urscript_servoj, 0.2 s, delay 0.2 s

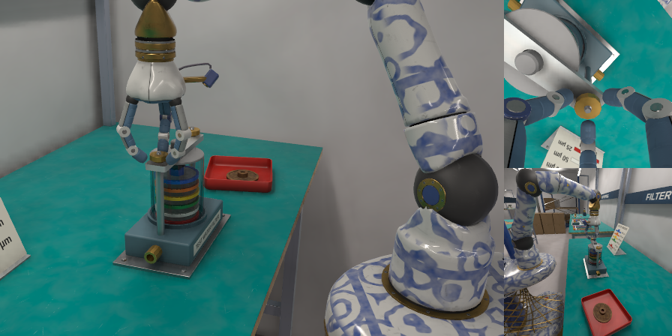R joints 60 29 63 89 -26 78 -77, 499 -120 201, -1 0 -100, 11 99 0, 37, tips 0 -27 147, 23 13 147, -23 13 146. Torso joints 421. Base. Camera 393 639 475, -6 -93 -36, -100 4 5
servoj([1.0454, 0.5048, 1.1032, 1.5608, -0.4586, 1.3659, -1.3512])
rq_move(188)
set_thumb([0.000, -0.027, 0.147])
set_index([0.023, 0.013, 0.147])
set_middle([-0.023, 0.013, 0.146])
set_torso([0.421])
set_base([0.000, 0.000, 0.0000])

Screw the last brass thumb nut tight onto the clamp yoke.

servoj([1.1376, 0.6378, 1.3255, 1.5658, -0.6202, 1.4343, -2.1889])
rq_move(193)
set_thumb([0.000, -0.024, 0.147])
set_index([0.021, 0.011, 0.147])
set_middle([-0.022, 0.012, 0.147])
set_torso([0.422])
